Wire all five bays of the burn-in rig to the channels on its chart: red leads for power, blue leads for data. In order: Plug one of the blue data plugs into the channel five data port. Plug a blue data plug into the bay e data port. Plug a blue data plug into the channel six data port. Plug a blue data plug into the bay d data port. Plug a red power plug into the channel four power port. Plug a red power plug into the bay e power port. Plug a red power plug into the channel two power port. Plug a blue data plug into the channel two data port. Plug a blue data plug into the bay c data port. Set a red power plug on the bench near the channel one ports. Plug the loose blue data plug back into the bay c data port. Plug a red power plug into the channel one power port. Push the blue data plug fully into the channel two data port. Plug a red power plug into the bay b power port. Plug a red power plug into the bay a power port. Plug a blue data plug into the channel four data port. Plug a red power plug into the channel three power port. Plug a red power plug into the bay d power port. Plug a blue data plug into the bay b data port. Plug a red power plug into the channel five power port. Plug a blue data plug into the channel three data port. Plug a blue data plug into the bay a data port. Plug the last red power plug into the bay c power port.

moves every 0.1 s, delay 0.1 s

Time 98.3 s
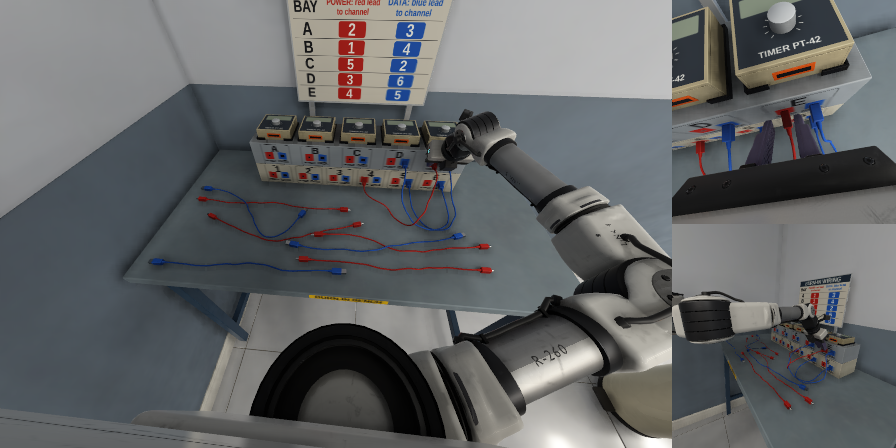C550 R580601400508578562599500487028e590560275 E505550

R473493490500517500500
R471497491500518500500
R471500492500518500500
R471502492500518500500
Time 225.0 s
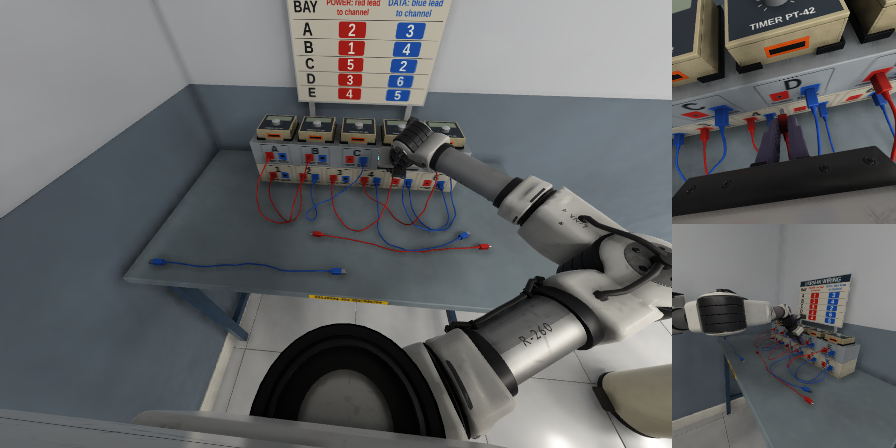C550 R547606399506577564600500491012e588559283 E505550

R500500500
hold
hold
R500500505
R501499511
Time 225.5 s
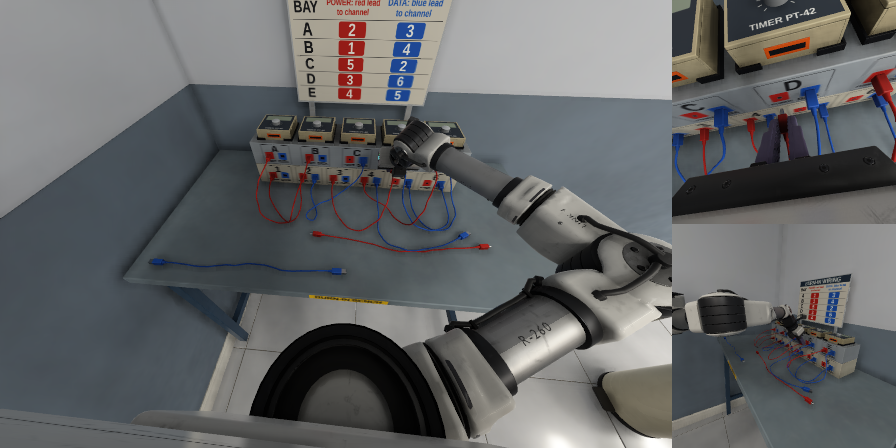C550 R548606399505577564600500492012e588559283 E505550

R501499512
R501500511
R501500509
R501500508
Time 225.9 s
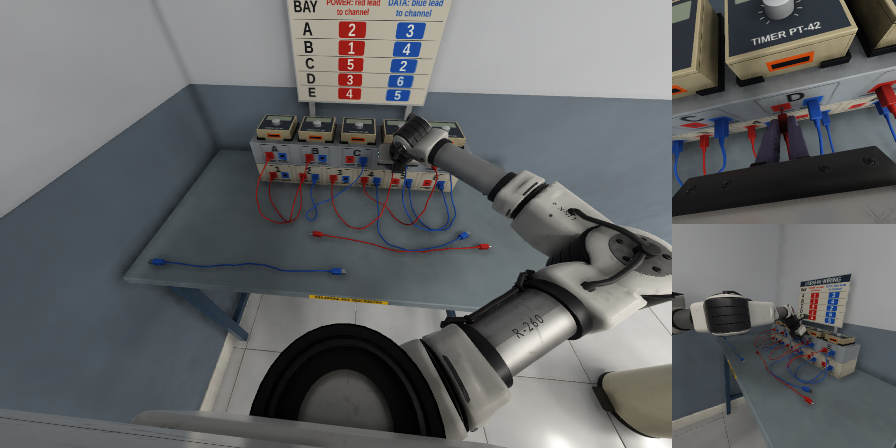C550 R548605404505577564600500492012e586560286 E505550

R501501508
R501501509
hold
hold
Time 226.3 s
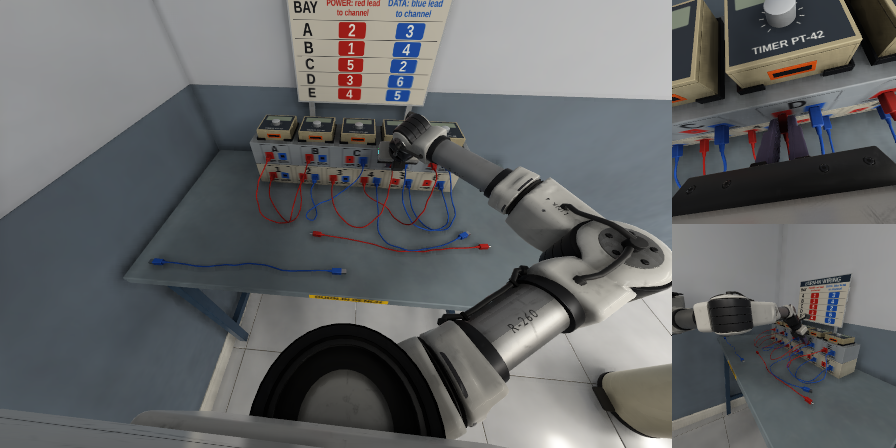C550 R548605406505577563600500492012e586560289 E505550

R500501502
R500501500
R500501499
hold
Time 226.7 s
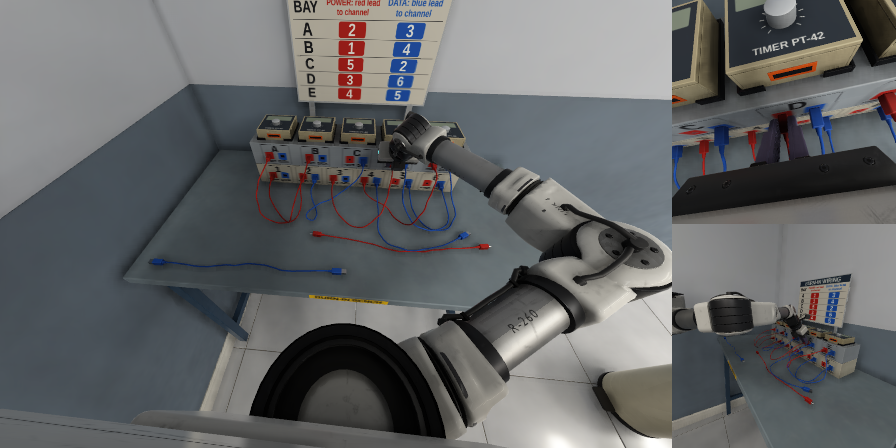C550 R548605406505577564600500492012e586560288 E505550

hold
R500500500499500500516
hold
hold
hold
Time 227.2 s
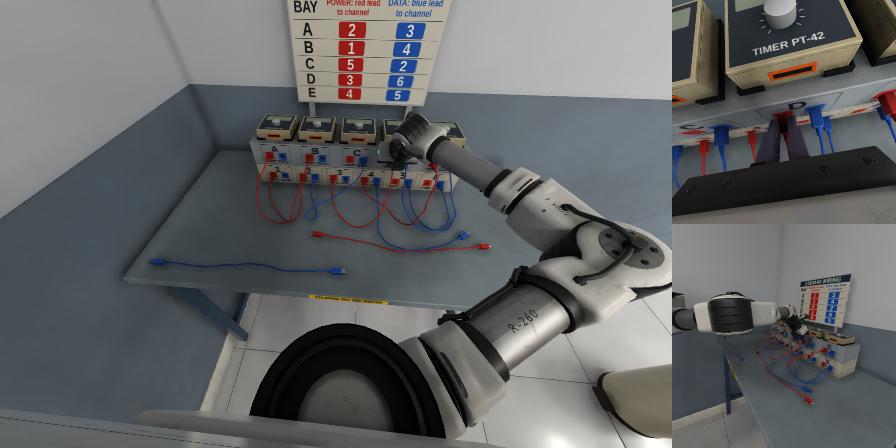C550 R548605406505577563600500492016e586560288 E505550

hold
hold
R501496497500501500500
R502488492501502500500
R508482484501505500500
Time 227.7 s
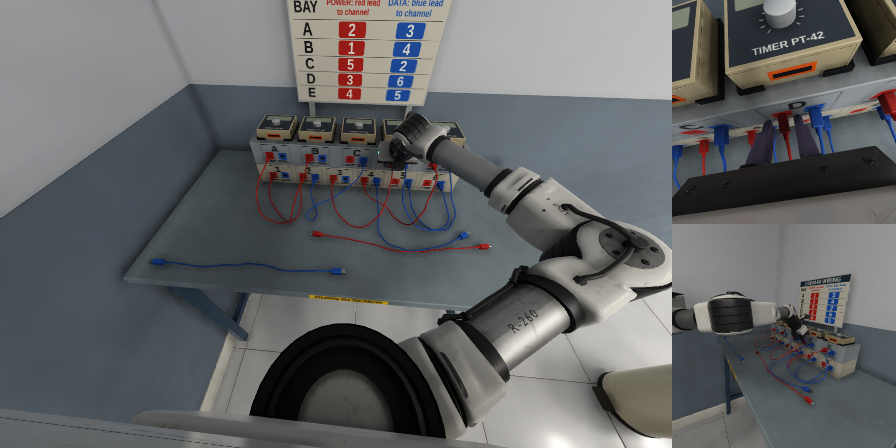C550 R548605405506577563600500491028e586559288 E505550

R517482476500510500500
R525487471500515500500
R531494469500518500500
R533501469500518500500
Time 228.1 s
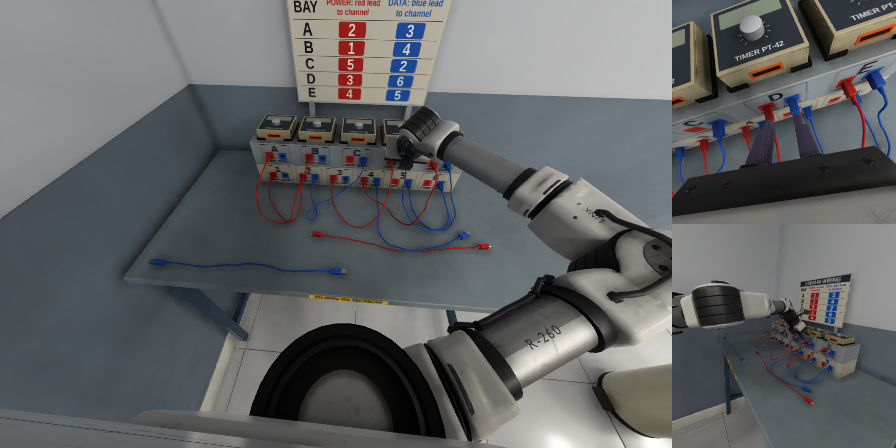C550 R555598396514577563598500478028e588554280 E505550

R533506469499518500500e505492475
R533510469499519500500
R533513468499519500500
R534516468500519500500
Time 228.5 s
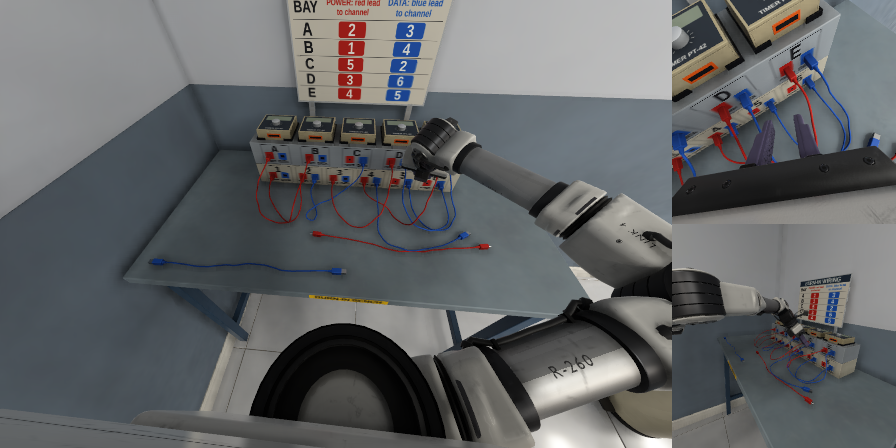C550 R568600383530577556588500453028e590551269 E505550

R533517468500519500500
R533520468500519500500
R533523468499519500500
R533527469499519500500
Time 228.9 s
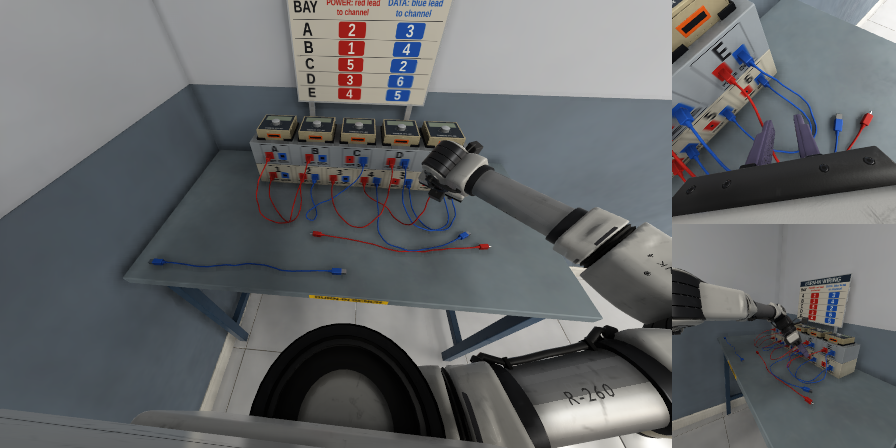C550 R582607370544577546572500431028e592553260 E505550

R532531470500518500500
R528532473500516500500
R522529478500513500500
R514523486500509500500e501508498
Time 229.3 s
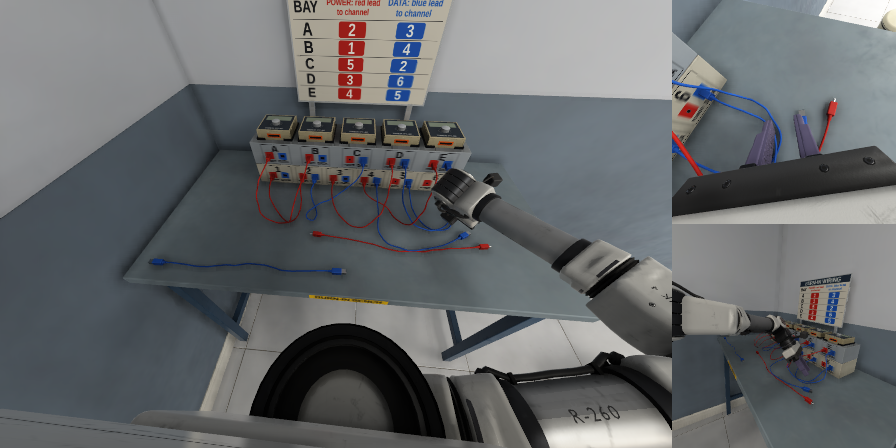C550 R595619357554577533552500415028e594559254 E505550

R507516493499505500500
R503509498499502500500
R501504500500501500500
R500502500
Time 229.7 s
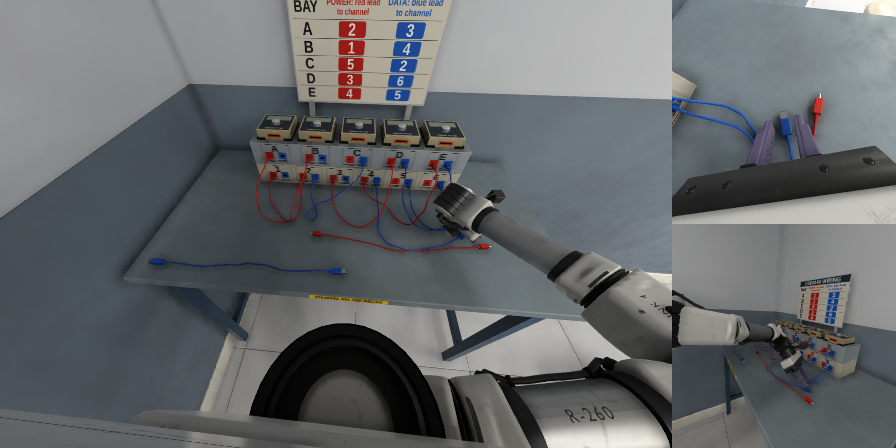C550 R599627353557577528544499410028e594561254 E505550

hold
R499500500
hold
hold
R500505500
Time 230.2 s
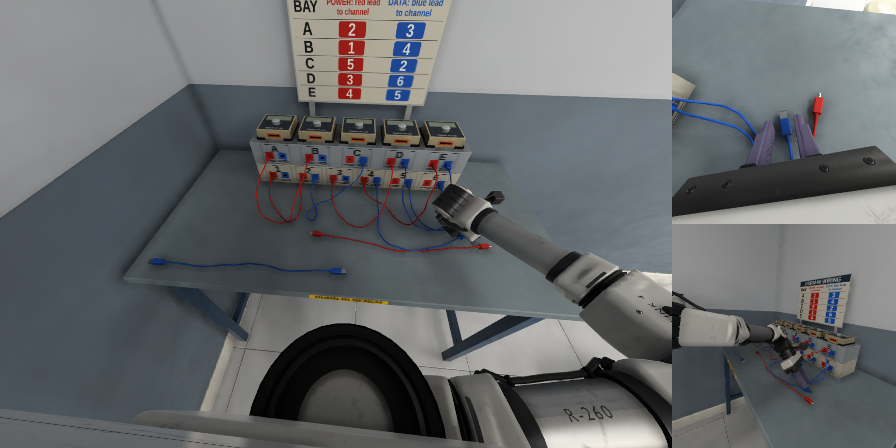C550 R599627353557577528544500410028e594562254 E505550

R499510500500499500500
R499513500
R500511500
R500508500
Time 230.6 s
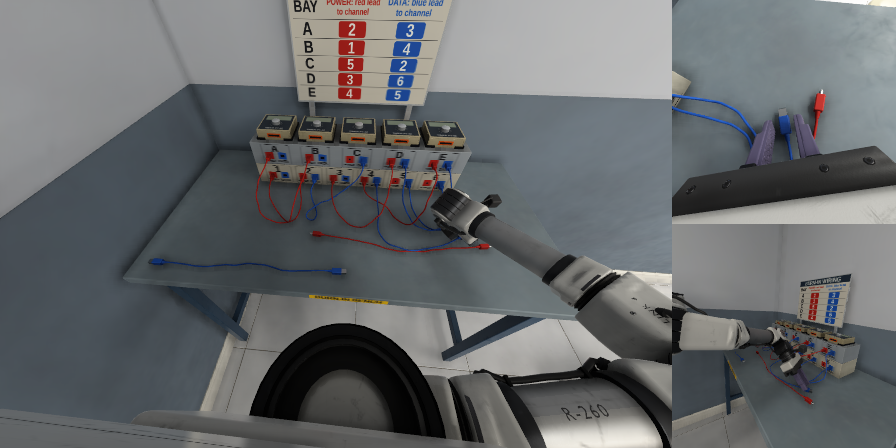C550 R599630353557577528545500411028e594564254 E505550

R500505500
hold
hold
R500501500500500500472
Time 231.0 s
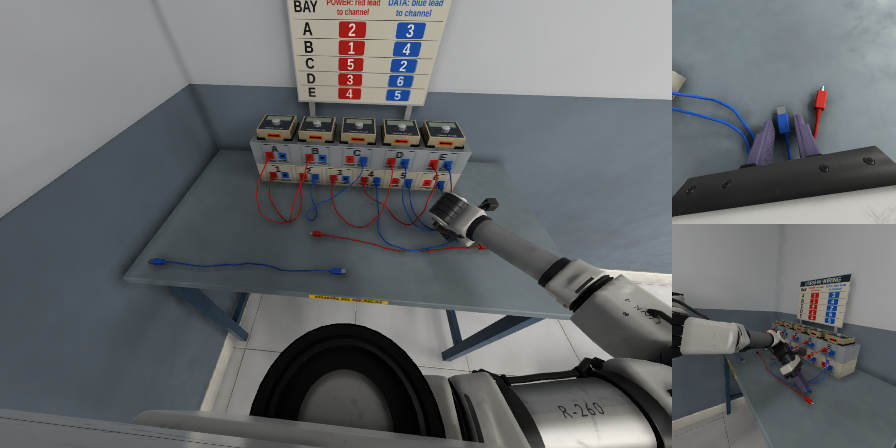C550 R599632353557577529545500411028e595565254 E505550

hold
hold
hold
hold
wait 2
